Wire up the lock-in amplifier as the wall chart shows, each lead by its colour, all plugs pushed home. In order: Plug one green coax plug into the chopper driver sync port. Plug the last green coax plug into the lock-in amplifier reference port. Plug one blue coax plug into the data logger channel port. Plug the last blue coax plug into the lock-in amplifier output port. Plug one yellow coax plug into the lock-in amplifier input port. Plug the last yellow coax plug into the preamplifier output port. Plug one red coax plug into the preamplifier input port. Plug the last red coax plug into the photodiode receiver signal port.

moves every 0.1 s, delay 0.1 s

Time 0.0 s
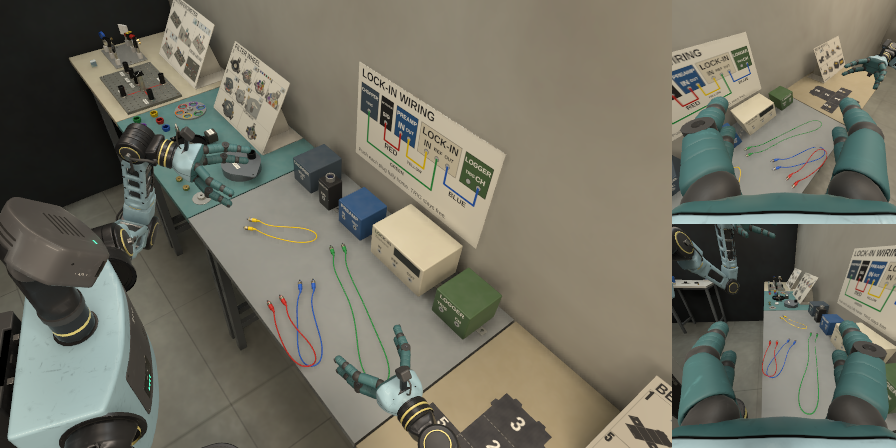C546 R520717372452511587587495549112t519434631i519566631m481566631r481434631e480728292 L447678457595529488485510402112t519566631i519434631m481434631r481566631e373735468

R499499499 L499499499
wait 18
B504503505
B513509517
B524519532
B534528546
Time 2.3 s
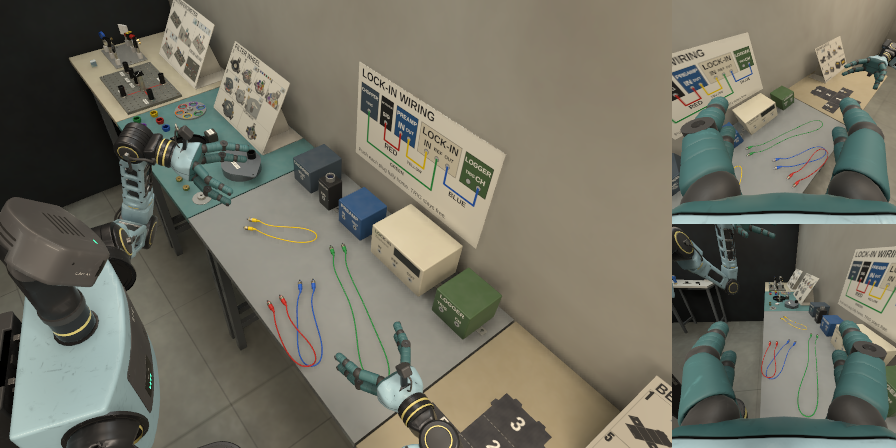C546 R522717378449510585585494552112t519434631i519566631m481566631r481434631e486728302 L446677461595529492488510401112t519566631i519434631m481434631r481566631e371735473

B542534556
B546537562
B545537562
B541533556
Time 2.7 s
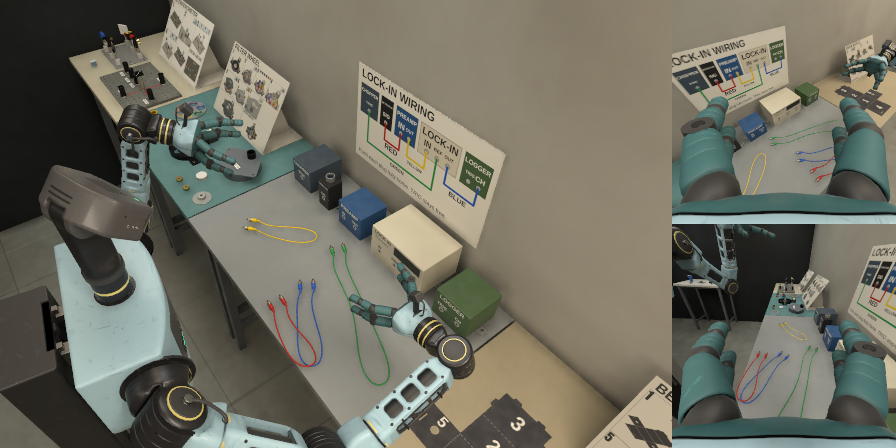C546 R528718423436511576576495565112t519434631i519566631m481566631r481434631e505728340 L440678492595529507505509401112t519566631i519434631m481434631r481566631e362735489

B534527546
B523519532
B511509516
R499499494
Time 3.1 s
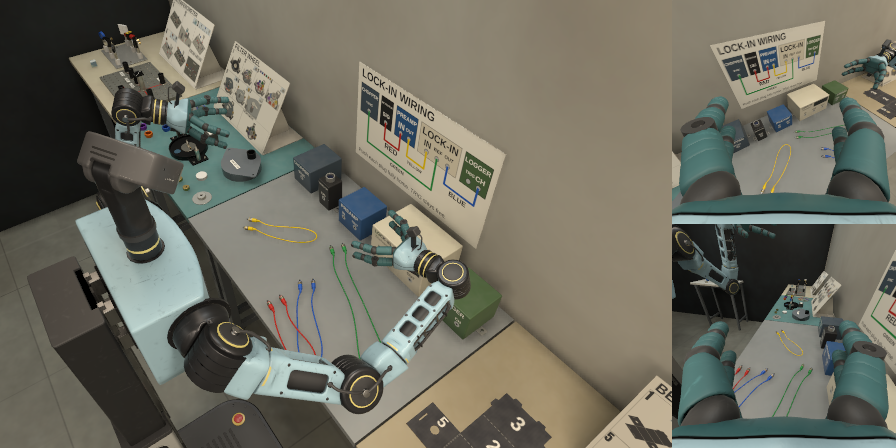C546 R526717454427511567567495574112t519434631i519566631m481566631r481434631e513728363 L430679512594529518516509402112t519566631i519434631m481434631r481566631e356735498

hold
hold
hold
hold
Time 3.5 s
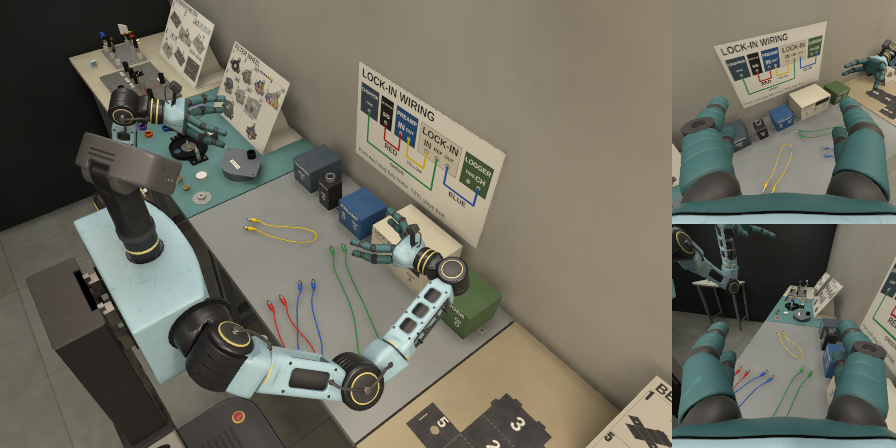C546 R526717451427510567567494574112t519434631i519566631m481566631r481434631e513728363 L430678509594529519517510402112t519566631i519434631m481434631r481566631e356735497

hold
hold
hold
hold
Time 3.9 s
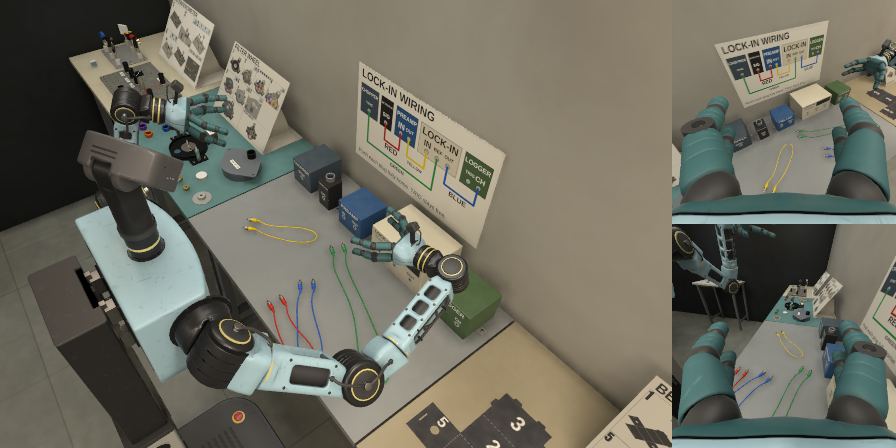C546 R526717453427511567567495574112t519434631i519566631m481566631r481434631e513728363 L430678511594529519517510402112t519566631i519434631m481434631r481566631e356735497

hold
hold
hold
hold
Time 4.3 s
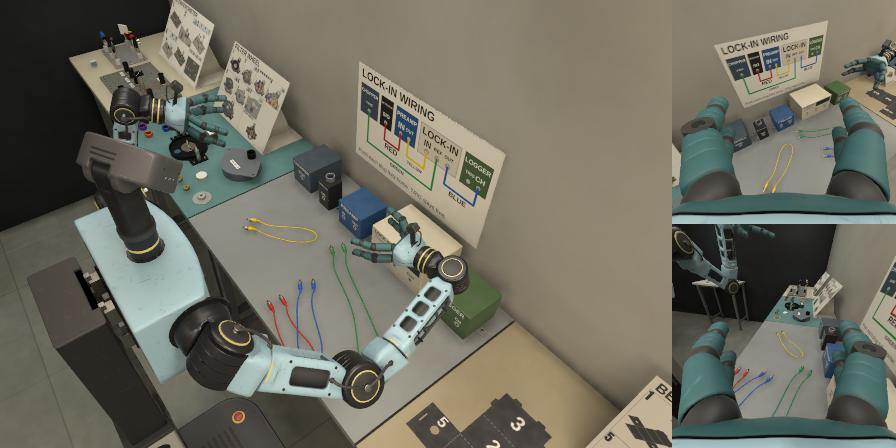C546 R526717453427511567567495574112t519434631i519566631m481566631r481434631e513728363 L430678511594529519517510402112t519566631i519434631m481434631r481566631e356735497

hold
R499503498e500503501 L499503498e500504500
R499511499e500511501 L499511499e500511500
R499519499e500519501 L499519499e500519500
R500523499e500524501 L500523499e499523501
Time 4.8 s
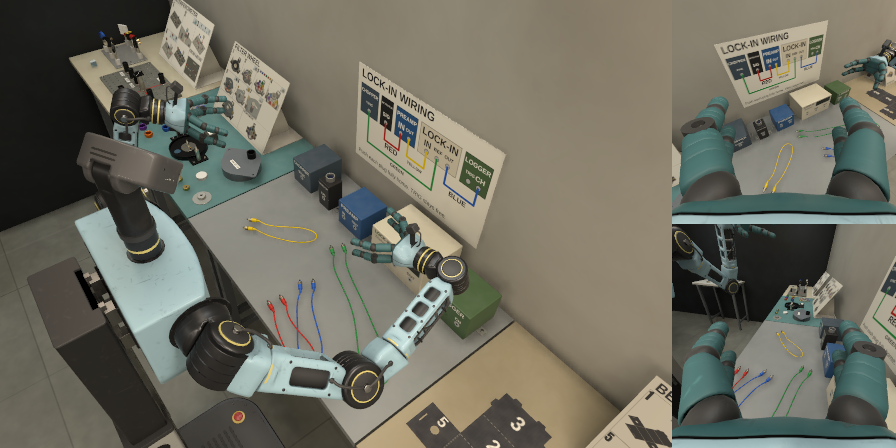C546 R526719453427511567567495574112t519434631i519566631m481566631r481434631e513731363 L430680510594529519517510402112t519566631i519434631m481434631r481566631e356737497

R500521499e500522501 L500521499e499521501
hold
hold
L499502498
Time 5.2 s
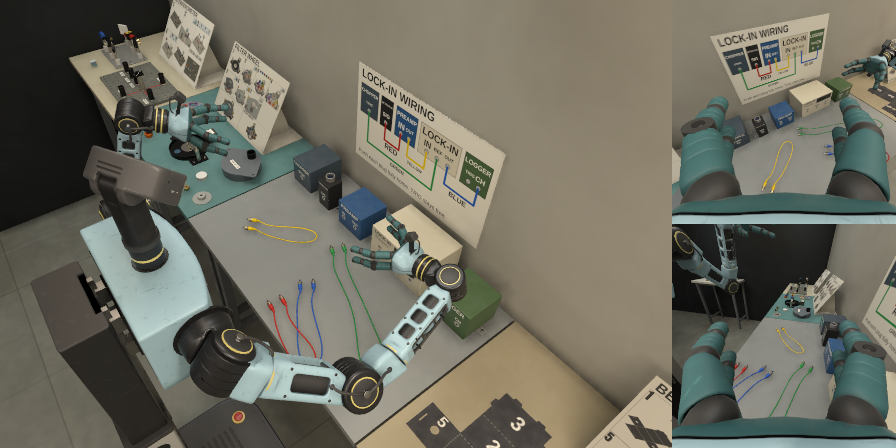C546 R526725453427511567567495574112t519434631i519566631m481566631r481434631e513736364 L430686511594529519517510402112t519566631i519434631m481434631r481566631e356743498

hold
R499501499
hold
hold
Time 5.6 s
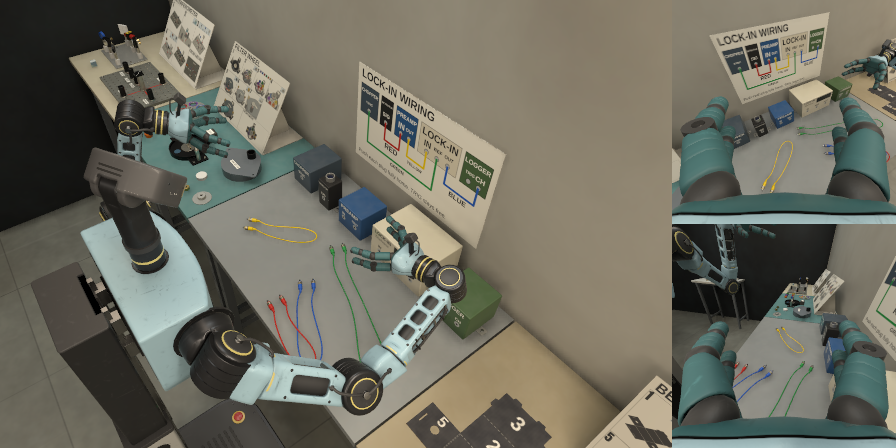C546 R526725453427511567567495574112t519434631i519566631m481566631r481434631e513736364 L430686510594529519517510402112t519566631i519434631m481434631r481566631e356743497

hold
Le493498498
Le485495496
Lt500495500i500505500m500505500r500495500e480493495
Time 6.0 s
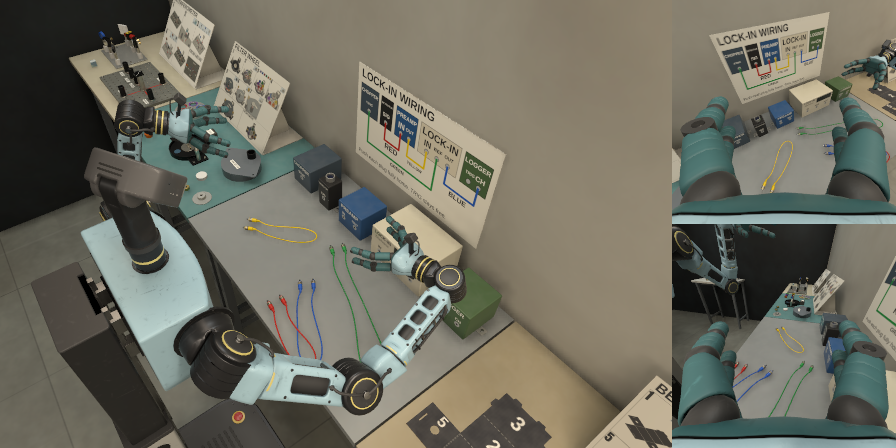C546 R526726453427511567567495574112t519434631i519566631m481566631r481434631e513736364 L430686510594529519517510402112t519566631i519434631m481434631r481566631e354742497

L501498499499501499500t500488500i500512500m500512500r500488500
L504494499498502496500t500488500i500512500m500512500r500488500
L513487500495505490500t500489500i500511500m500511500r500489500
L523478502491509484500t500489500i500511500m500511500r500489500
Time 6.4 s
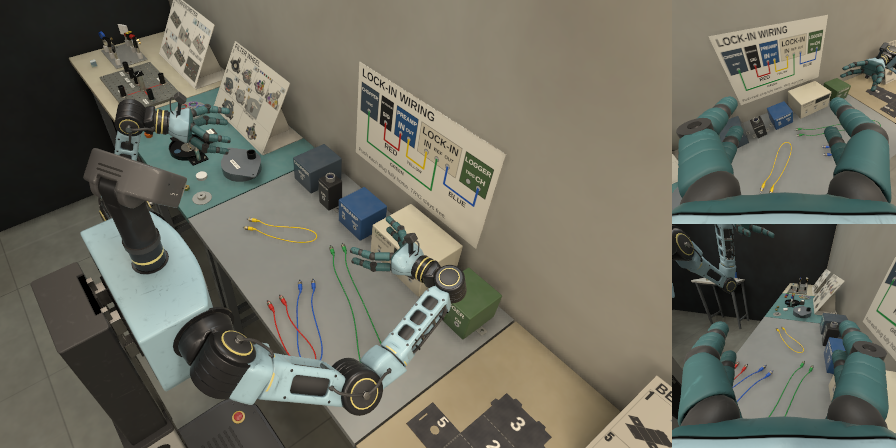C546 R526725453427511567567495574112t519434631i519566631m481566631r481434631e513736364 L432685510595526516515507401091t519553631i519446631m481446631r481554631e351741496

L533468504487513477500t500489495i500511497m500511497r500489497
L540460505483515471500t500489490i500511493m500511493r500489493
L543456507479516468500t500483482i500513486m500513486r500487486
L545455509476516467500t500486485i500516483m500516483r500484483
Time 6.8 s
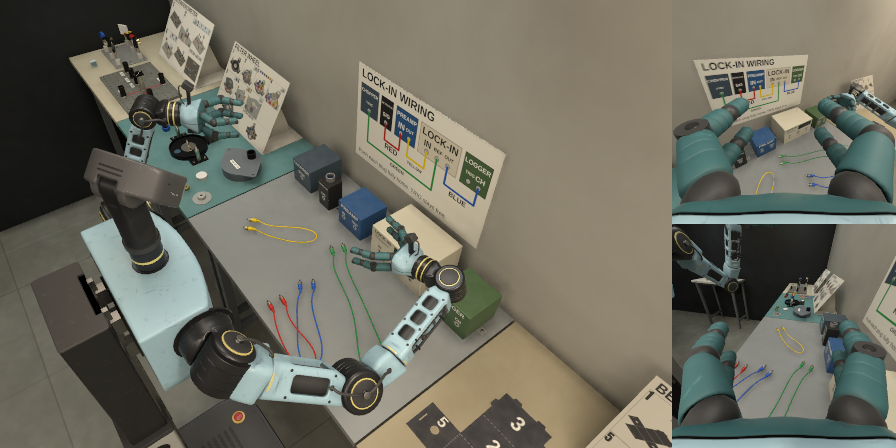C546 R526726453427511567567495574112t519434631i519566631m481566631r481434631e513736364 L445672512600498497497486401055t519533618i519462623m481462623r481538623e356741500

L545457512473516468500t500489489i500513486m500513486r500487486
L546459514471515469500t500491494i500510490m500510490r500490490
L548463516468514470500t500492497i500508494m500508494r500492494
L549467517467513472500t500498498i500508496m500508496r500492496
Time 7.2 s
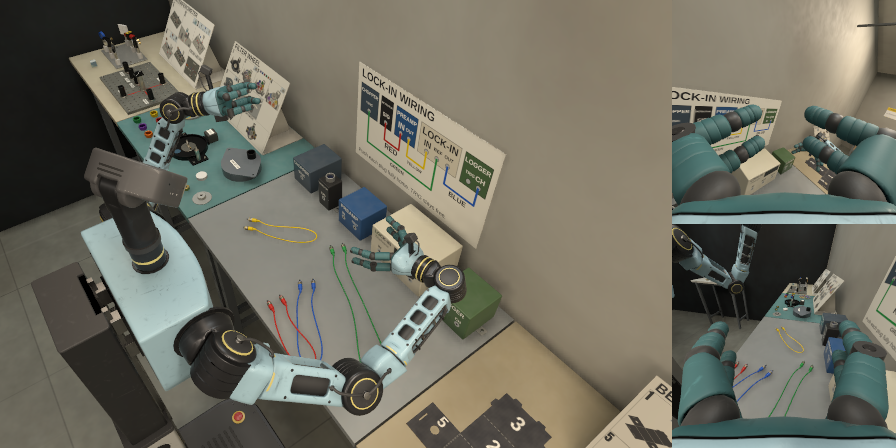C546 R526726453427511567567495574112t519434631i519566631m481566631r481434631e513736363 L459659517592464487473462412030t519522610i519475610m481475610r481525610e368741504

L552473517464513475500t500497499i500502498m500502498r500498498
L555479518463512478500i500504499m500504499r500496499
R499499498 L559487518461512481500t500497499i500502499m500502499r500498499
L562494517460511484500t500499500i500502500m500502500r500498500
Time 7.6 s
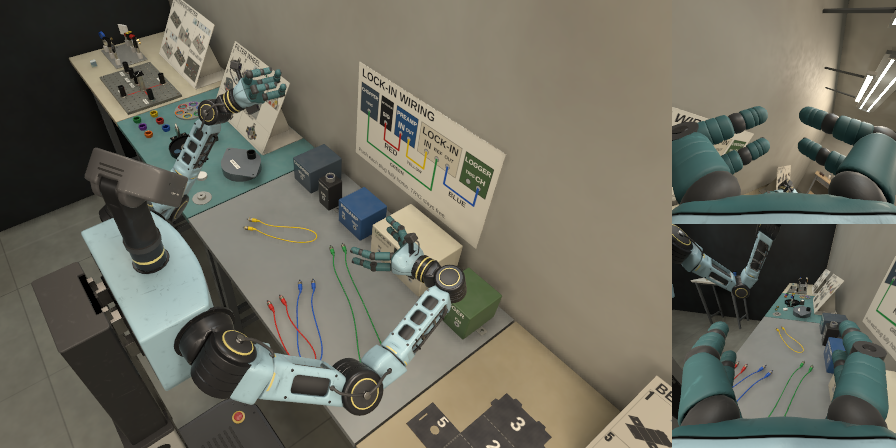C546 R526726453427511567567495574112t519434631i519566631m481566631r481434631e513737363 L473652523581442493453443432025t519520609i519479609m481479609r481521609e386744504

L563503516460509487500t500498499i500503499m500503499r500497499
L564508512460509490500t500500501i500501500m500501500r500499500e524479510
L563517512459508492500e506463524
L563528515458506495500e508462523
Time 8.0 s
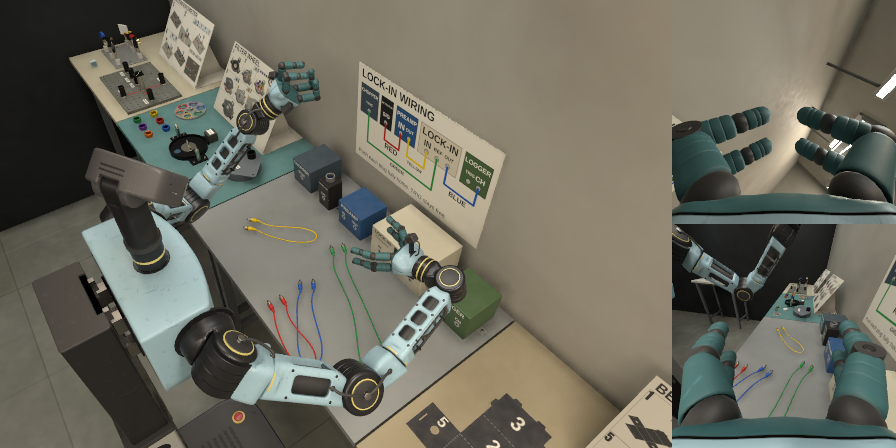C546 R526725453427510567567495574112t519434631i519566631m481566631r481434631e512736363 L493653528573432511439428466023t519519609i519481609m481481609r481519609e397740504

L562543520456503498500e519473511
L562553521455501502500e532486497
L559560517455500504500t500500499e538495488
L555565514455499505500e539500482
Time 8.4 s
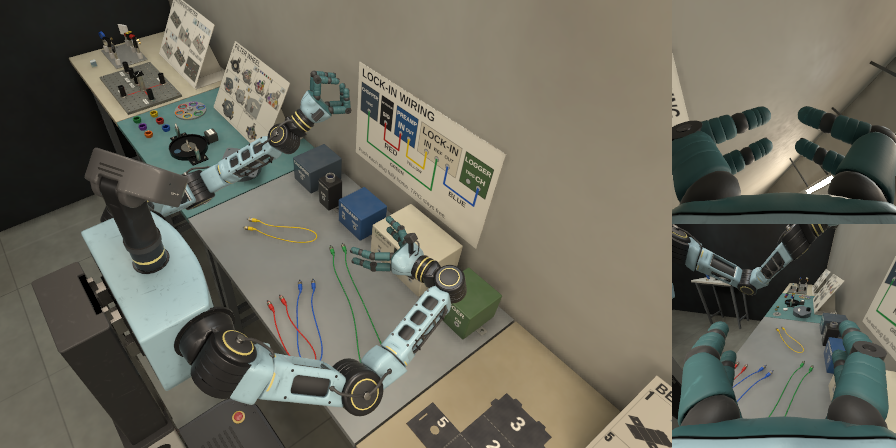C546 R526725453427511567567495574112t519434631i519566631m481566631r481434631e512737363 L512667536572442538436423504023t519520610i519481609m481481609r481519609e404734506

L547570512455497506500
L539575512455495506500
L530578511455493506500
L522581511456491506500
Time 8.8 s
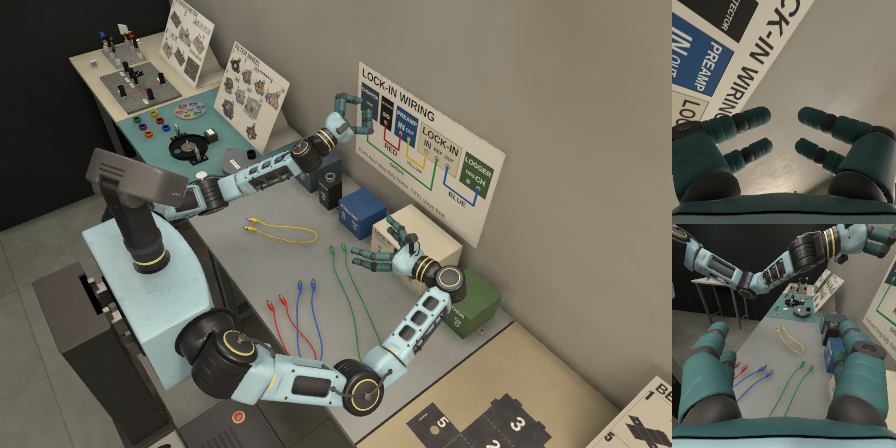C546 R526725452427510567567495574112t519434631i519566631m481566631r481434631e512737363 L525690541572469562438430536023t519520609i519481609m481481609r481519609e415736499

L513582509456488506500
L505582508457486506500
L497580505457484506500
L490578503458483505500
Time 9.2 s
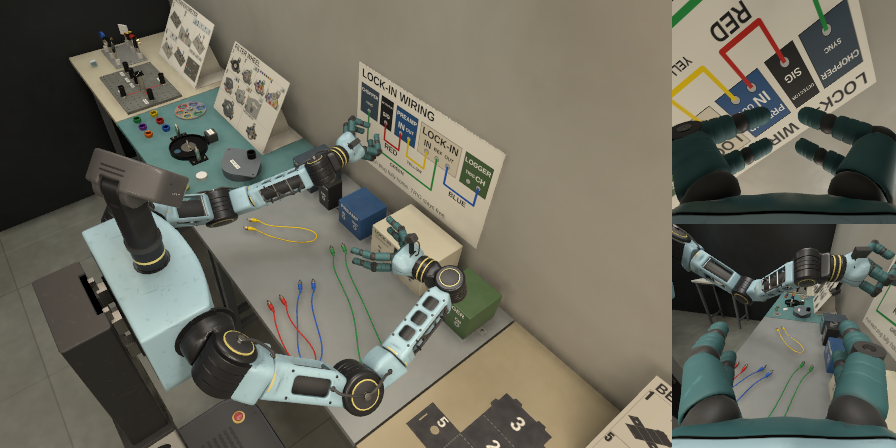C546 R526725452427510567567495574112t519434631i519566631m481566631r481434631e512737363 L528719545561509578434451557023t519520609i519481609m481481609r481519609e422739491

L484575498458481504500
L480573495459480503500
L477568490460478503500
L474564485461477503500
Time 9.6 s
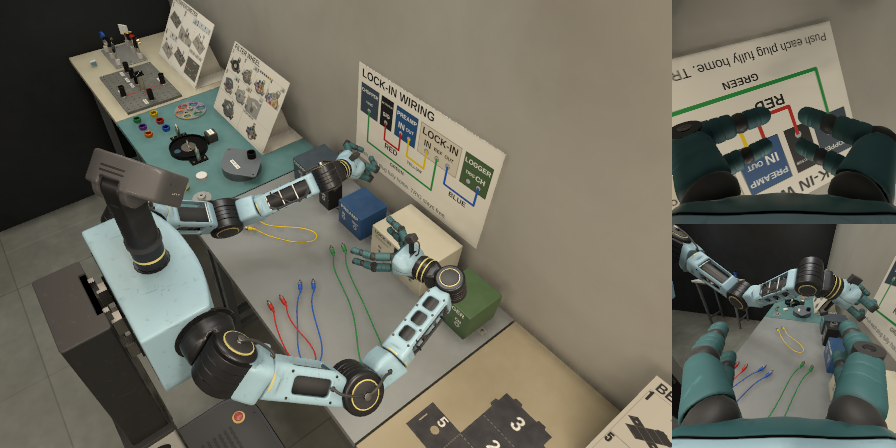C546 R526725452427510567567495574112t519434631i519566631m481566631r481434631e512737363 L523739544547540579424472559023t519520609i519481609m481481609r481519609e426741484

L473560479462476502500
L472555474462476502500
L472551468462475502500
L472546463462475502500
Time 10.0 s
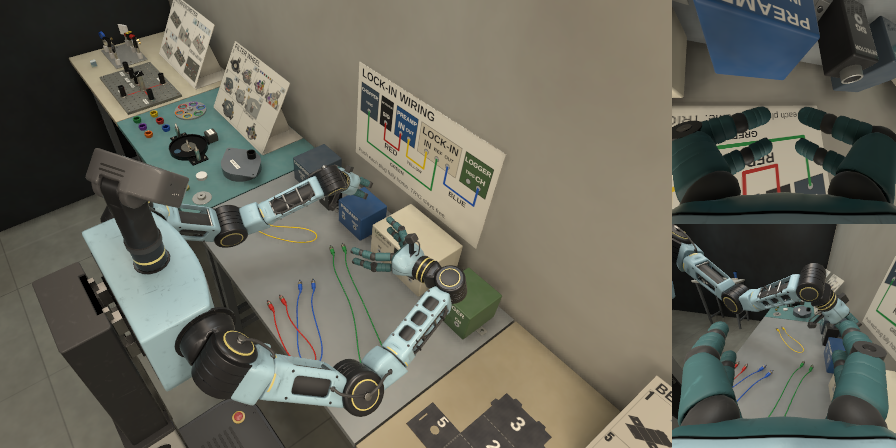C546 R526725452427510567567495574112t519434631i519566631m481566631r481434631e513737363 L514758537528570566411493545023t519520609i519481609m481481609r481519609e429742478

L473541458463474503500
L474535454463474503500
L476529450464473504500
L478524446464473504500
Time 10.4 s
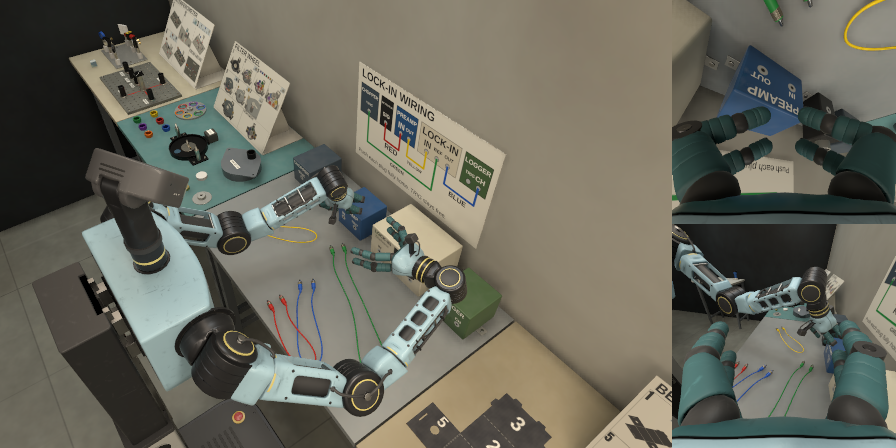C546 R526725452427510567567495574112t519434631i519566631m481566631r481434631e512737363 L506770523512591539402504520023t519520609i519481609m481481609r481519609e432742472

L481517446466475505500
L484511449469478505500e508494490
L488505460476483504500e505495496
L492502472483488503500e503496502
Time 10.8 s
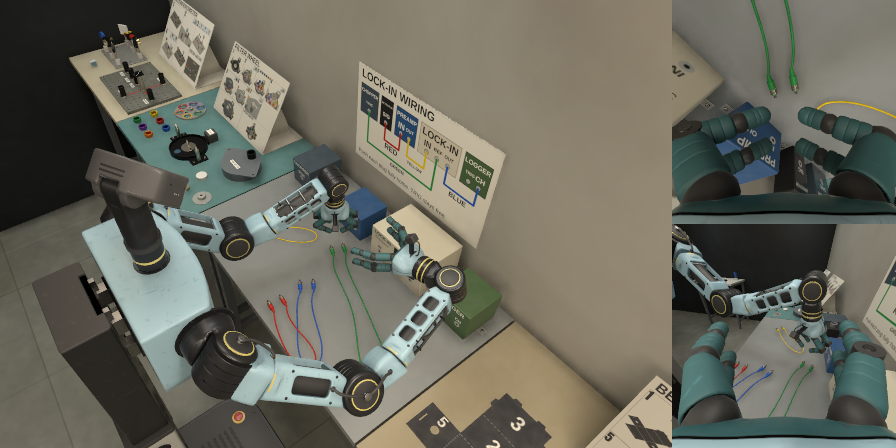C546 R526725452427510567567495574112t519434631i519566631m481566631r481434631e513737363 L501775506502600509400502494023t519520609i519481609m481481609r481519609e434742468

L495500485490493502500
L497499493
hold
hold
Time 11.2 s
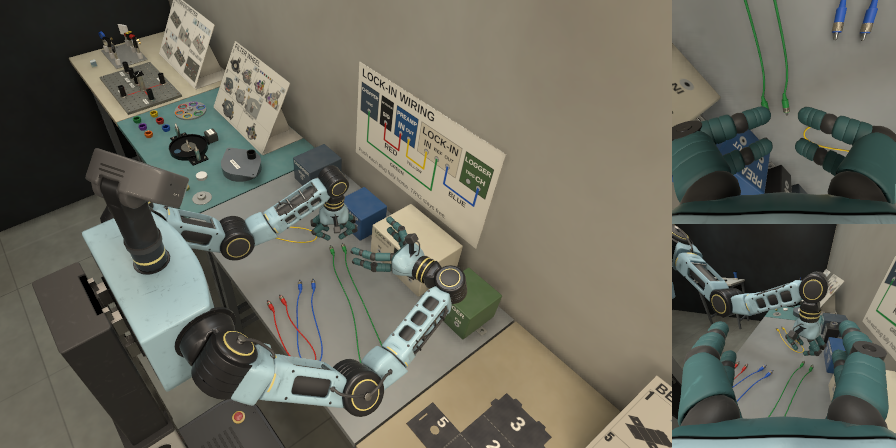C546 R526725452427510567567495574112t519434631i519566631m481566631r481434631e513737363 L501776502500600500401500488023t519520609i519481609m481481609r481519609e434741468

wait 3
L497499501
hold
L497499500
hold
